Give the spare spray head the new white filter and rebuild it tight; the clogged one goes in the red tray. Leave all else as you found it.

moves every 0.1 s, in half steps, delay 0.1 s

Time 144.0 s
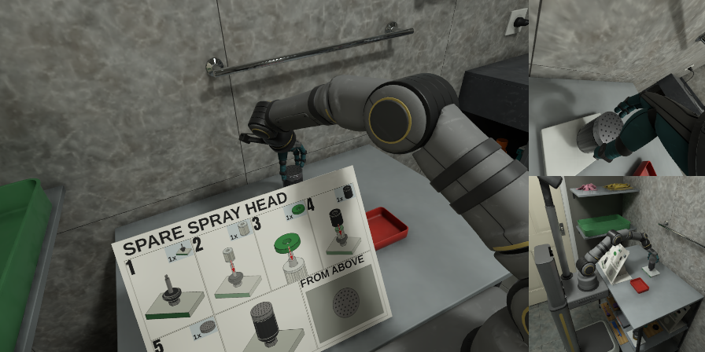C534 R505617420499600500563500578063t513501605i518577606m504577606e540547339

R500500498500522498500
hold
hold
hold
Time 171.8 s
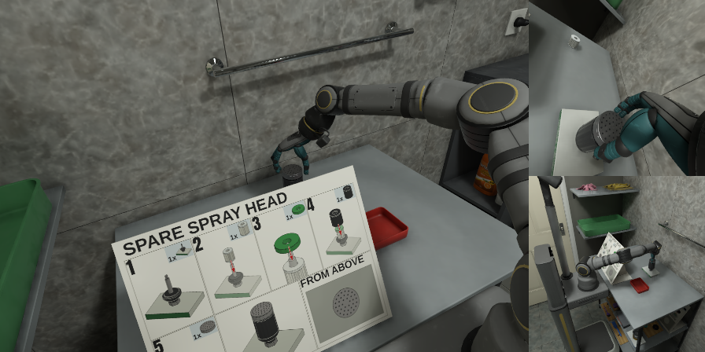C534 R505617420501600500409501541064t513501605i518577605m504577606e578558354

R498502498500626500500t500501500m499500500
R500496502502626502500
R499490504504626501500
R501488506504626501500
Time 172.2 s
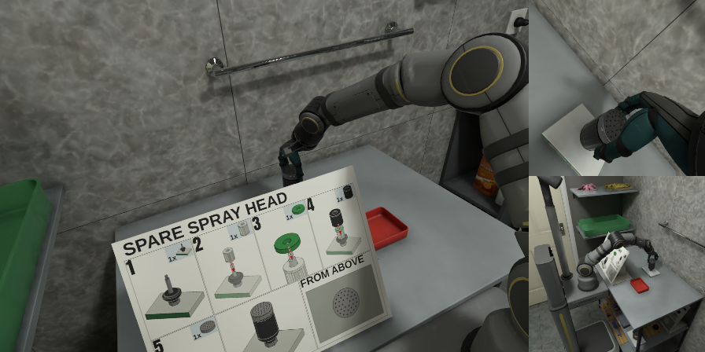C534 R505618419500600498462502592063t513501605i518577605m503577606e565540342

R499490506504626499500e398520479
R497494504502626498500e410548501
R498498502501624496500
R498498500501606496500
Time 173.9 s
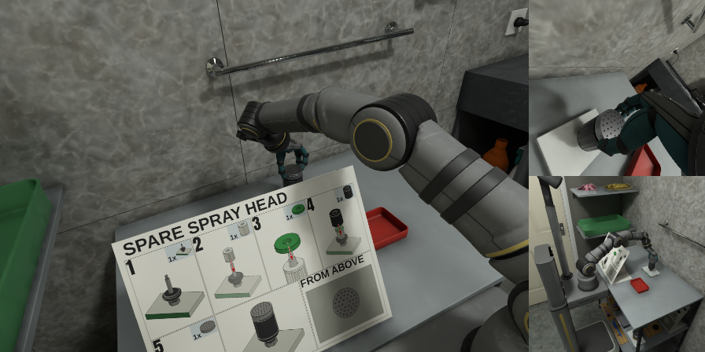C534 R504617420500600500574500568046t513512605i518572606m503571605e536554340

R502498500500466500500t504539485i499468492m501484497
R502498500498434502500t503535488i500472494m500485497
R504498501498404502500t502528492i500476496m500488498
R502496500498384502500t502521496i500482498m500492499
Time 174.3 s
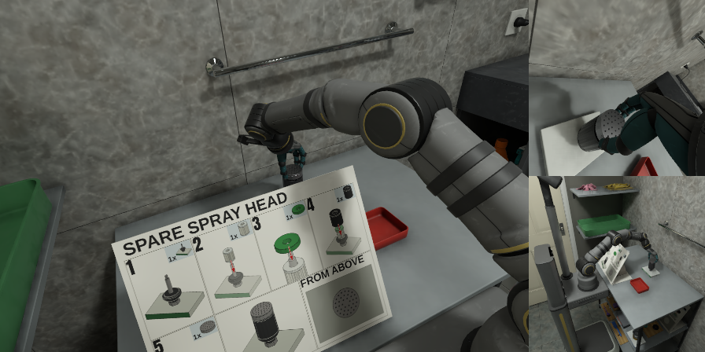C534 R504617420501600500555500584045t513512605i517571605m503570605e538548339

R502498498498376502500t501515498i500487499m501495500e591440495
R502498498498374502500t501511499i500490500m500496500
R502500498498374502500t501508499i500492500m500497500
R500502498498374502500t501506499i500493499m500498499
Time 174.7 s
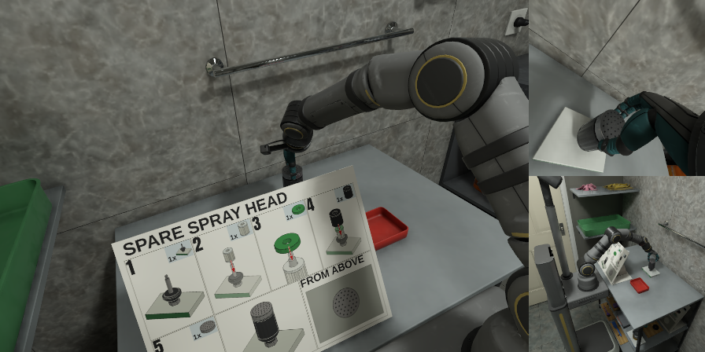C534 R505617419501600499484501599047t513511605i518571606m503570605e552537337

R500502498498376502500t501511499i500489499m500496500
R502498500497376504500t502519497i500484498m501493499
R502496502497374504500t503530493i500478497m501489499
R504494503497374506500t504529493m501490498
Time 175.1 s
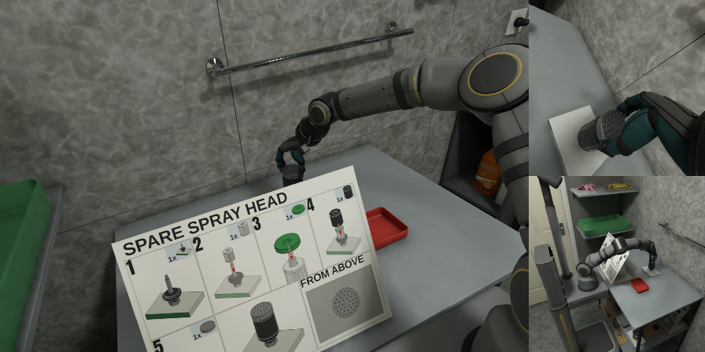C534 R505617419502600500421502562047t512511604i517570605m503570605e573545347

R502496502497378504500t504528493i500480497
R502496500497396504500t502525495i500484498m500493499
R500496498498418502500t500522496i499486498m500495499
R500496498498450502500t499518497i499488499m500496499
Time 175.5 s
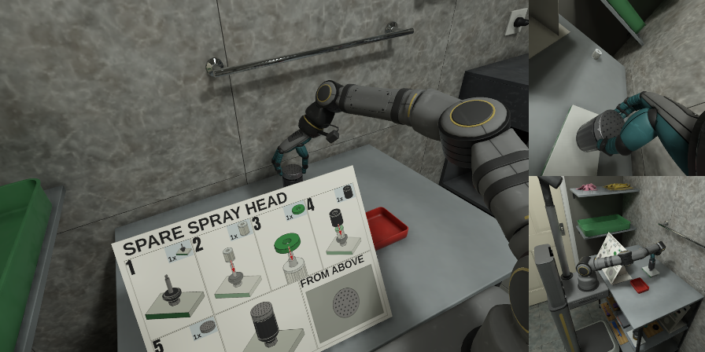C534 R505617420500600500400500497046t515510605i518569605m504568605e574566356

Rt498514498i499491499m500497499
Rt498511499i500492500m500498500
Rt498510499
R500498498t499514498i500490499m500497499
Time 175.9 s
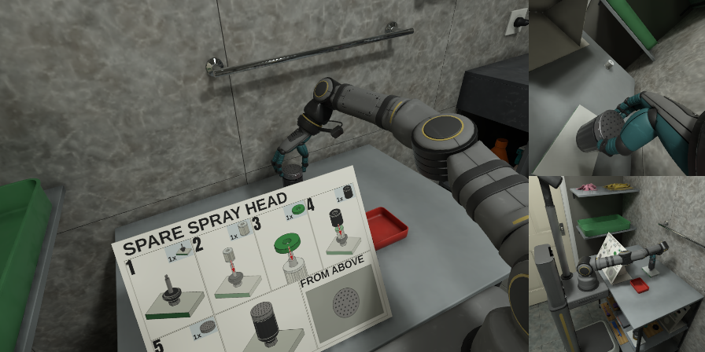C534 R505617420499600500402499482047t514510605i518570606m504569606e564572357

Rt500521496i500486498m500495498
Rt500526494i500483497m500493498
Rt500520497i500487499m500495499
R500496498t500506500i500496500m500498500
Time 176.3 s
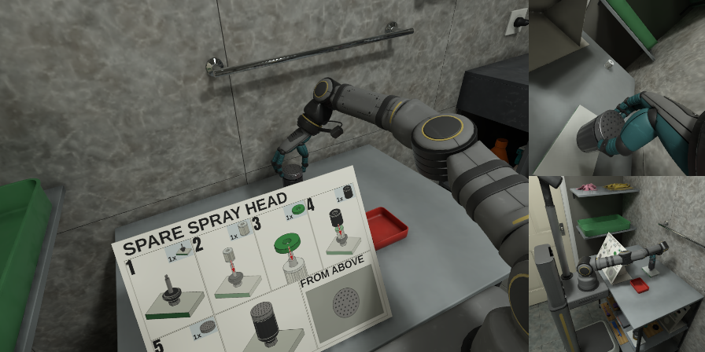C534 R505617420500600500402500482046t513511604i518569605m504569605e564572357

R500494498500502498500t500499500i500501500m500501500
Rt500498500i500501500m500502500
R500496500500504500500t501498500i500502500m500502500
R500498500500516500500t501498500i500502500m500503500
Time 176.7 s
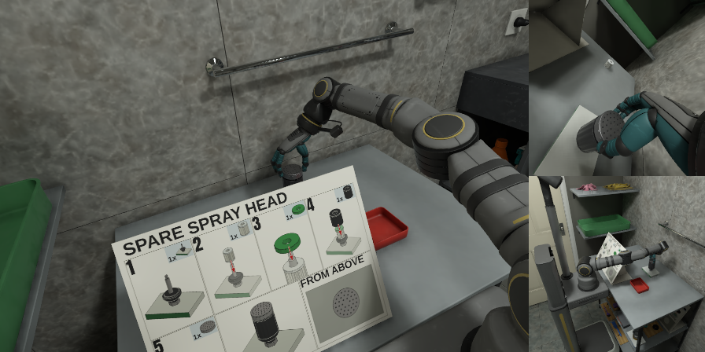C534 R505617420500600500401500483051t513507605i518571606m504570605e565571357

R500498500500534500500t500494500i499506500m500506500e557476499
R502498498500566498500t500493500m500506500
R502498498500596500500t499495500
R500500498500616500500t499498500
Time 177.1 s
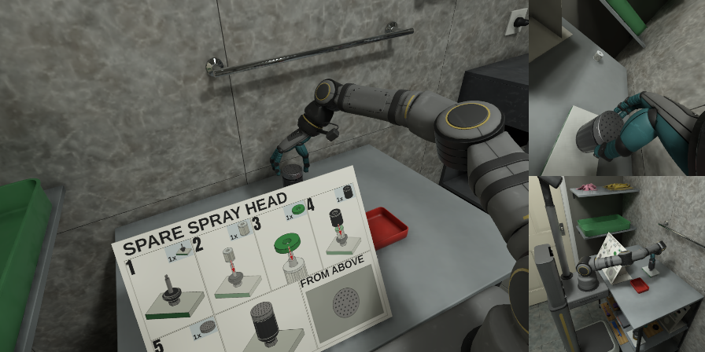C534 R505616420501600500400501508062t513501605i518577606m504576605e572567357

R499502496500622500500t499501500
R499502496500624500500
R500500498502624500500t500501500
R502496502502626500500e375420427
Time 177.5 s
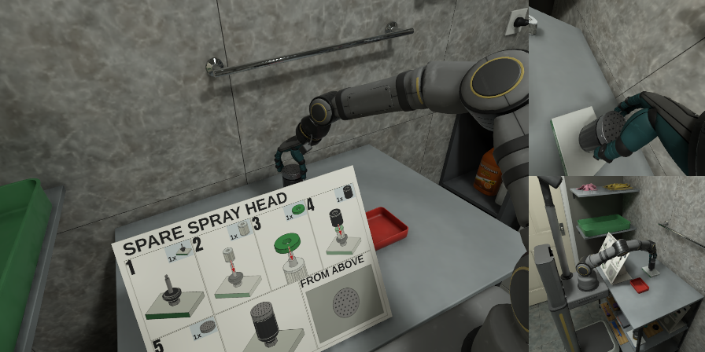C534 R504618419501600498431502572063t513501605i517577606m504577605e575547348

R501490504504626501500
R501490506504626501500
R499490506504626499500
R499494504503626496500
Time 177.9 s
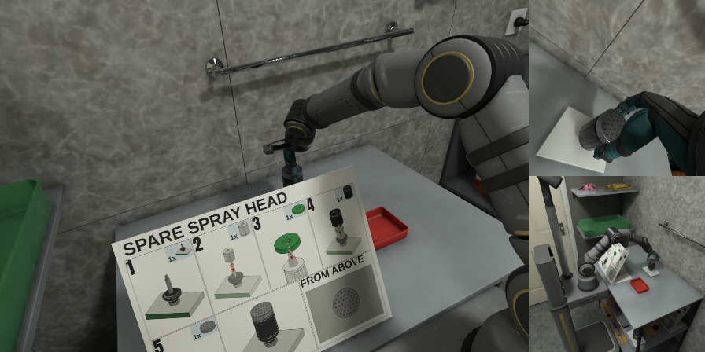C534 R505617419499600498499502600063t513501605i517577606m504577605e554537338

R498496502503622496500
R498498500501604496500
R498500500501580496500
R498500498500548498500
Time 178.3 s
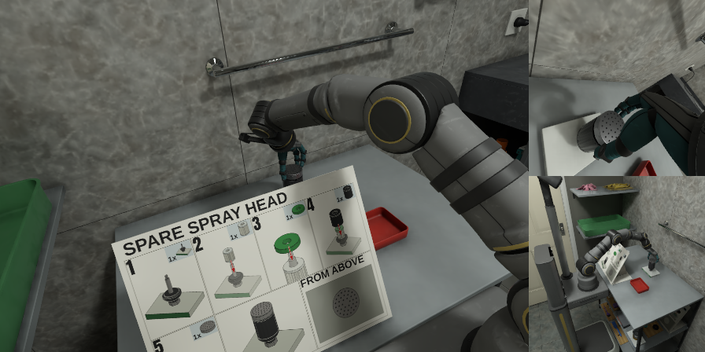C534 R504616420499600500563501578063t513501605i517577606m504577605e540547339

R500500498500522498500
hold
hold
hold
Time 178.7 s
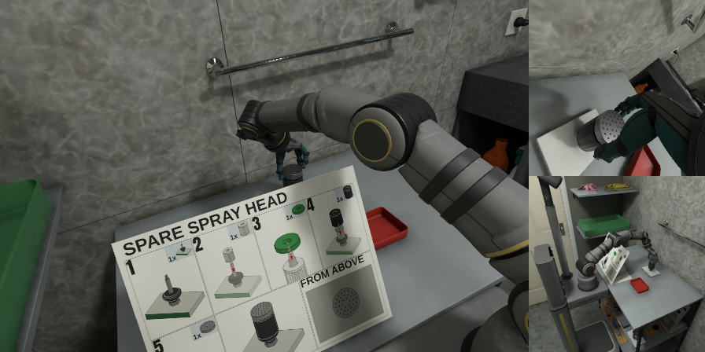C534 R504617420500600500574500568063t513501605i517577606m504577605e536554340

R500500500500500500500t500502500i500499500m500497500
R502500498t500508500i500493500m500495500
Rt500510500i500490500m500495500
Rt500504500i500496500m500495500
Rt500504500i500502500m500495500
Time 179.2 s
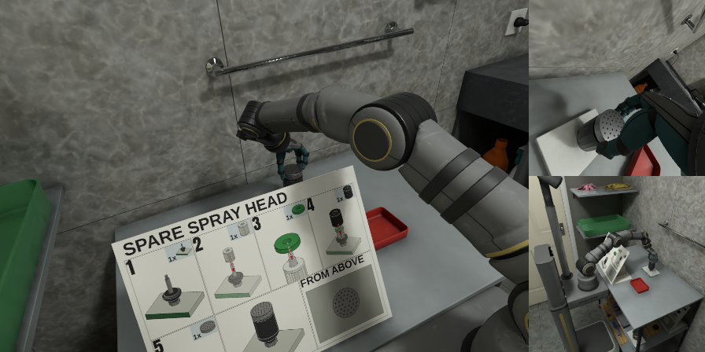C534 R505617420500600500574500568051t513509605i518572606m504573605e536553340

R500498500500498500500t500499500i500501500m499500500
R500498500500486500500t501516498i500489499m500495499
R500498500500468500500t502533492i500477497m500489498
R502498500500434500500t504543484i499470493m501484496e546434484
R502496500500404502500t503539486i499473494
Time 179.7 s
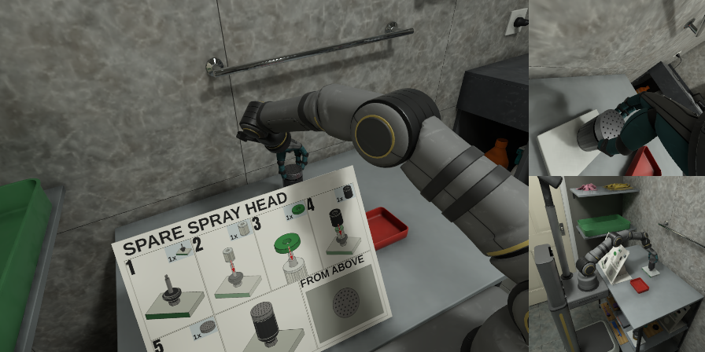C534 R504617420500600500569500573047t513512604i518571605m503572605e537551339

R502496498500384502500t503537487m501484497
R504494499500378502500t502531491i500478496m500487498
R502496498500376502500t501524494i500483497m500490499
R502498498498374502500t501517497i500488499m500492500
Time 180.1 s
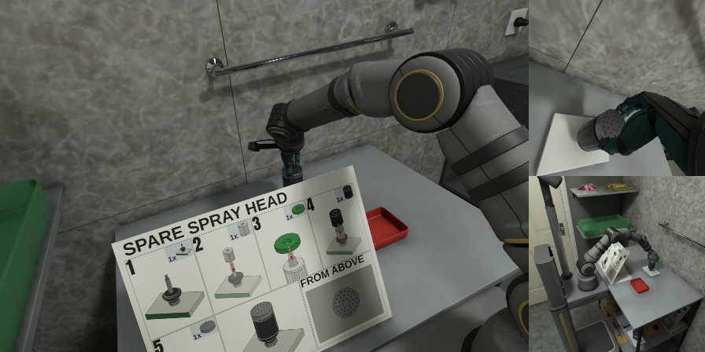C534 R505617419500600500514500599045t513512604i518570605m503571605e548539337

R502498498498374502500t500512498i500491499m501494499
R502498498500374502500t500508499i500493500m501495500e639568571
R502496500500376502500t500506500i500494500m501495500
R502494502499376504500t501507500i500493500m501494500
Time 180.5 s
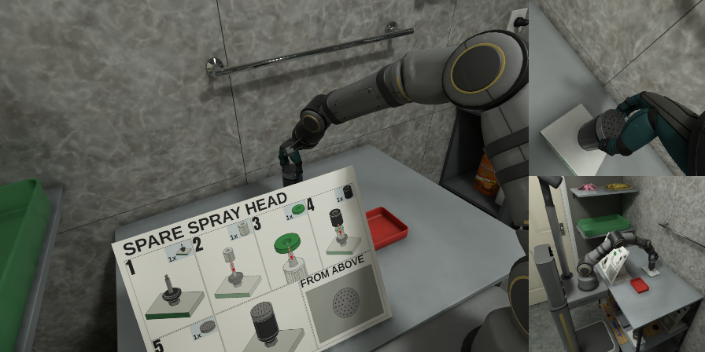C534 R505617419502600499442501582047t512512604i518571605m503572605e568540344

R504494503499376504500t502514498i500490499m500492499
R504494503497378504500t503524495i500485498m500490498
R504496503499396504500t503533491i500480497m500488498
R502496500500418502500t502531492i499481497m500489498
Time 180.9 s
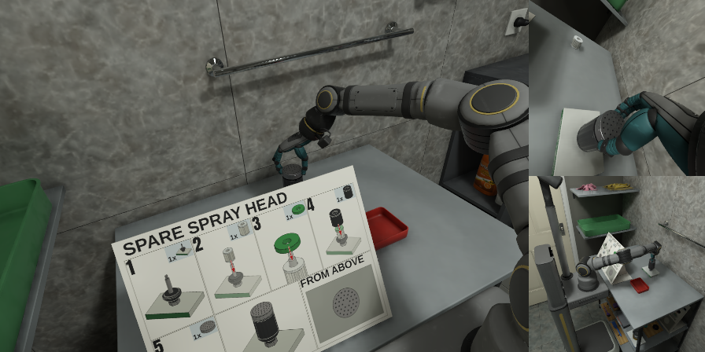C534 R505617419501600500402501521047t514510605i518569605m503570605e578562355

R500496498500452502500t500528493i499483497m500490498
Rt499523495i499485498m500492498
Rt498518497i500489499m501493499
R500494498500498498500t498513498i500492499m501495499
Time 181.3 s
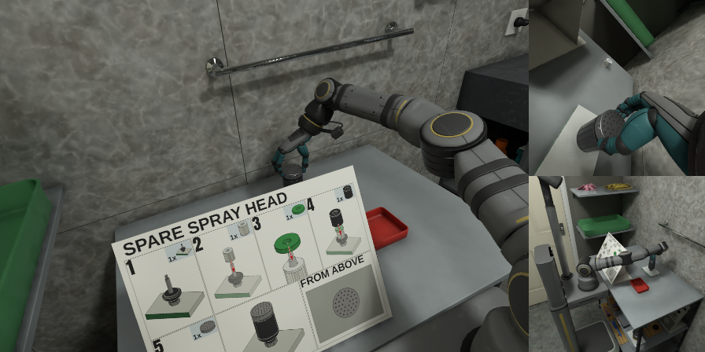C534 R505617420499600500401499485046t514511605i517569605m503570605e567571357

Rt498510499i500494500m501496500
Rt498508499i500496500m500497499
R500496500t499506500i500497500m500497500
R500496500500502500500t500503500i500499500m500499500
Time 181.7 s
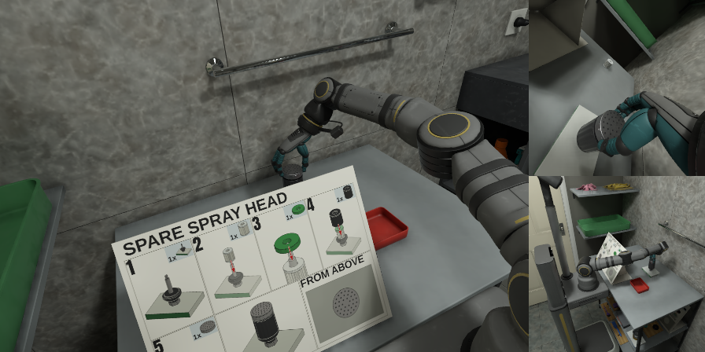C534 R505617419500600500401500484048t513510605i517570605m503570606e566571357

Rt501500500i500500499m500501500
Rt501500500i500501500
R502498500500504500500t500499500i500502500m500502500
R502498500500516500500t500498500i500503500m500503500
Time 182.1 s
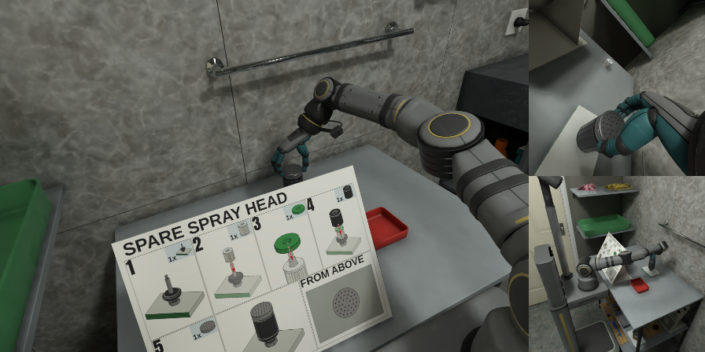C534 R505617419500600500401500485050t514508605i518571605m503571606e566571357

R502498500500534500500t500494500i500505500m500506500
R500498500500566500500t499492500i500507500m500506500
R500498498500594500500t499495500i500504500m500503500e576420474
R501500496500614500500i500501500
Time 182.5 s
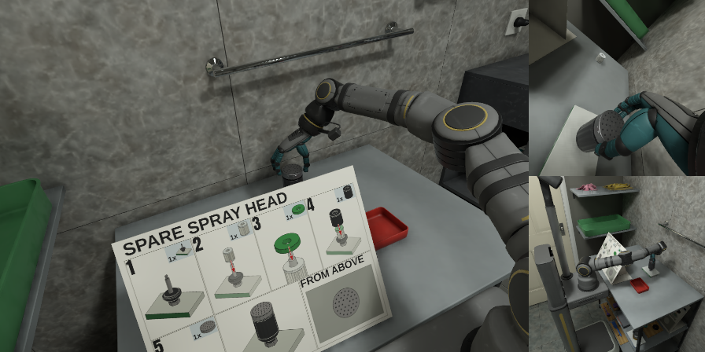C534 R505616420500600500400500503061t513503605i518576605m503577606e573566356

R499502496500622500500
R499504496500624500500
R500500498500624500500
R502494502502624502500
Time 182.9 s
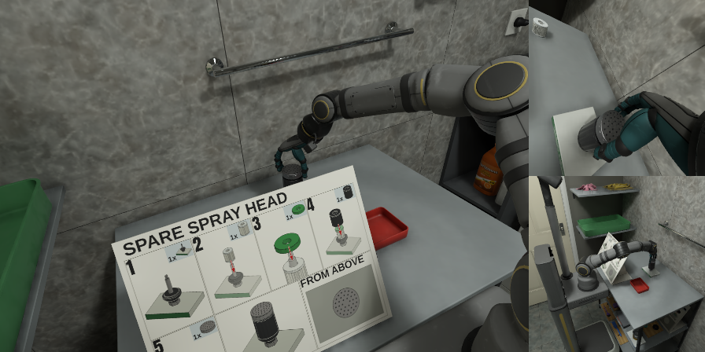C534 R505617419501600499425502567064t513501605i518577605m503577606e575547348

R499490504504624501500e373458439
R499490506504624501500
R497492506504626499500
R499494504503626496500
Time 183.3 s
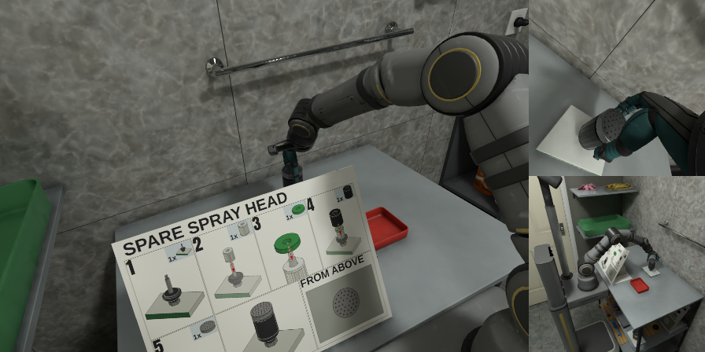C534 R505617419499600498490502599064t513501605i518577605m503577606e554537338

R498496502501622496500
R498498500501604496500
R496500497500580498500
R497500495500548498500
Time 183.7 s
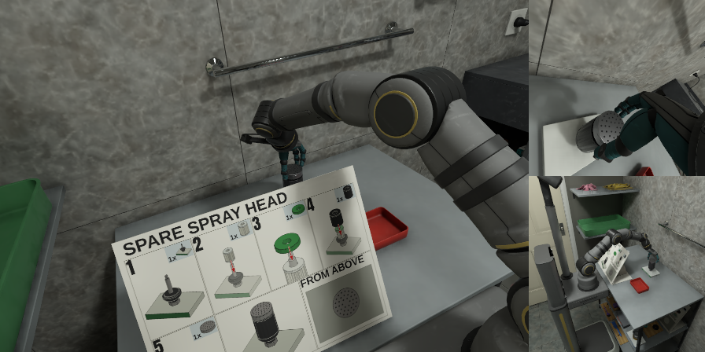C534 R505616420499600500558501581064t513501605i518577605m503577606e540547339

hold
hold
R502500500
hold
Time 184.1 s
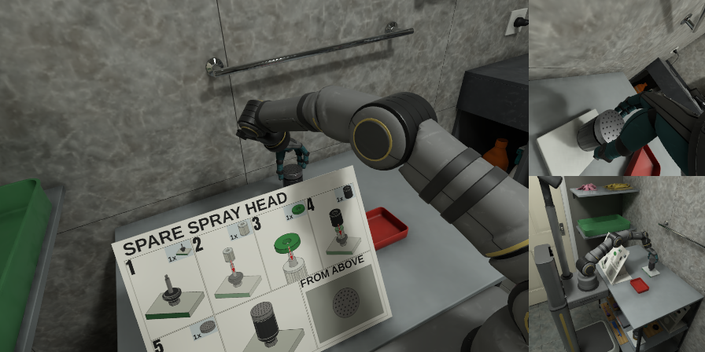C534 R504616420500600500574500567064t513501605i518577605m503577606e536553340

Rt500502500i500497500m500498500
Rt500507500i500492500m500492500
R502500500t500502500i500499500m500500499
Rt500512500i500493500m500496499
Rt501526497i500483499m500493499
